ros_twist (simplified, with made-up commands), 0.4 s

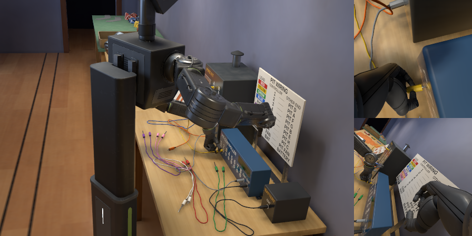R 299 -401 346, 31 14 -94, 85 40 34, 13, tips 14 21 91, 14 58 92, 6 37 62, -8 34 56, -18 33 50. L 480 -73 36, 6 -79 -61, -12 -62 78, 1, tips 10 -28 90, 16 -46 92, 5 -38 53, -9 -36 46, -19 -36 42. Base. Camera -869 -1113 994, 64 64 -42, 73 -69 5

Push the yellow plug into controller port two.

right_twist: {linear: {x: 0.000, y: 0.000, z: 0.000}, angular: {x: 0.00, y: 0.00, z: 0.00}}
right_gripper: {position: 0.013}
right_thumb: {thumb_x: 0.000, thumb_y: 0.000, thumb_z: 0.000}
right_index: {index_x: 0.000, index_y: 0.000, index_z: 0.000}
right_middle: {middle_x: 0.000, middle_y: 0.000, middle_z: 0.000}
right_ring: {ring_x: 0.000, ring_y: 0.000, ring_z: 0.000}
right_little: {little_x: 0.000, little_y: 0.000, little_z: 0.000}
left_twist: {linear: {x: 0.003, y: 0.003, z: 0.001}, angular: {x: 0.24, y: -0.14, z: -0.02}}
left_gripper: {position: 0.000}
left_thumb: {thumb_x: 0.000, thumb_y: 0.000, thumb_z: 0.000}
left_index: {index_x: 0.000, index_y: 0.000, index_z: 0.000}
left_middle: {middle_x: 0.000, middle_y: 0.000, middle_z: 0.000}
left_ring: {ring_x: 0.000, ring_y: 0.000, ring_z: 0.000}
left_little: {little_x: 0.000, little_y: 0.000, little_z: 0.000}
cmd_vel: {linear: {x: 0.000, y: 0.000}, angular: {z: 0.000}}
